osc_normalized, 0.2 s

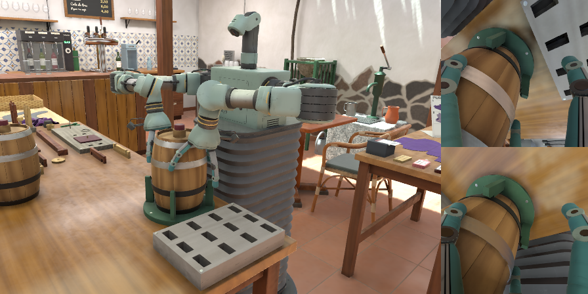R 393 -43 165, 0 25 -97, -87 -48 -12, 142, tips 0 -83 146, 71 41 146, -71 43 146. L 392 170 177, 0 -24 -97, -1 97 -24, 142, tips 0 82 147, 73 -40 146, -73 -40 146. Base. Camera 970 926 545, -63 -72 -30, -76 65 3

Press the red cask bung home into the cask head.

[-0.004, -0.006, -0.006, 0.000, 0.000, 0.000, -1.00, 0.000, 0.000, 0.000, 0.000, 0.000, 0.000, 0.000, 0.000, 0.000, -0.003, 0.007, -0.005, 0.000, 0.000, 0.000, -1.00, 0.000, 0.000, 0.000, 0.000, 0.000, 0.000, 0.006, -0.005, 0.004, 0.000, 0.000, 0.000]
